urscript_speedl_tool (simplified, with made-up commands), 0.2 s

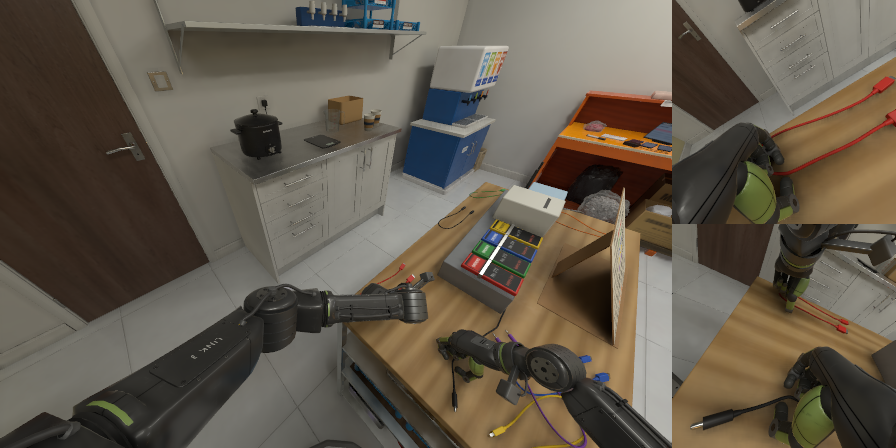R 289 635 216, -16 98 -9, -50 -1 86, 9, tips 17 30 107, 18 65 108, 6 44 72, -10 40 64, -21 39 58. L 128 636 378, 12 99 11, 66 0 -75, 8, tips 18 -31 106, 18 -64 108, 6 -44 70, -10 -41 63, -21 -40 56. Base. Head 4 39. Camera 631, 0 63 78, 100 0 0

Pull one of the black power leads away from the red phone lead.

right: speedl(in_tool([0.002, 0.001, 0.000, 0.00, 0.00, 0.00]), a=5)
right: rq_move(221)
right: set_thumb([-0.004, -0.002, -0.006])
right: set_index([0.001, -0.006, 0.001])
right: set_middle([0.000, 0.000, 0.000])
right: set_ring([0.000, 0.003, 0.005])
right: set_little([0.000, 0.000, 0.000])
left: speedl(in_tool([0.000, 0.000, 0.000, 0.00, 0.00, 0.00]), a=5)
left: rq_move(219)
left: set_thumb([0.000, 0.000, 0.000])
left: set_index([0.000, 0.000, 0.000])
left: set_middle([0.000, -0.001, 0.019])
left: set_ring([0.000, 0.001, 0.010])
left: set_little([-0.002, 0.002, 0.012])
set_base([0.000, 0.000, 0.00])
set_head([0.00, 0.00])
